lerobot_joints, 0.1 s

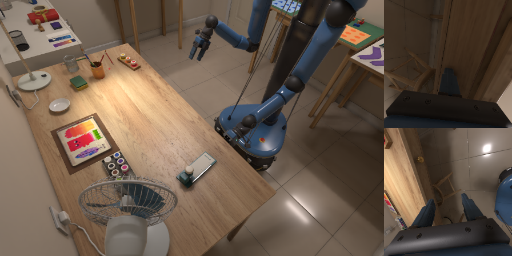R joints 27 -9 134 13 -100 -113, 416 -332 842, 47 0 -88, -88 -2 -47, 64. L joints -2 7 64 -15 -9 -74, 651 202 662, 89 0 -45, 45 0 89, 0. Torso joints 586. Base. Camera 1208 647 1656, -41 -50 -76, -81 59 5
{"right_j1.pos": 26.6, "right_j2.pos": -9.0, "right_j3.pos": 134.1, "right_j4.pos": 12.6, "right_j5.pos": -99.6, "right_j6.pos": -112.7, "right_grip.pos": 68, "left_j1.pos": -2.2, "left_j2.pos": 7.3, "left_j3.pos": 64.4, "left_j4.pos": -14.6, "left_j5.pos": -8.6, "left_j6.pos": -74.4, "left_grip.pos": 0, "t1.pos": 586.3, "forward.pos": 0.0, "left.pos": 0.0, "turn_left.pos": 0.0}

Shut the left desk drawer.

{"right_j1.pos": 26.4, "right_j2.pos": -8.7, "right_j3.pos": 133.7, "right_j4.pos": 12.4, "right_j5.pos": -99.6, "right_j6.pos": -112.6, "right_grip.pos": 68, "left_j1.pos": -2.1, "left_j2.pos": 8.9, "left_j3.pos": 62.3, "left_j4.pos": -16.3, "left_j5.pos": -8.1, "left_j6.pos": -72.7, "left_grip.pos": 2, "t1.pos": 586.1, "forward.pos": 0.0, "left.pos": -0.1, "turn_left.pos": 0.0}
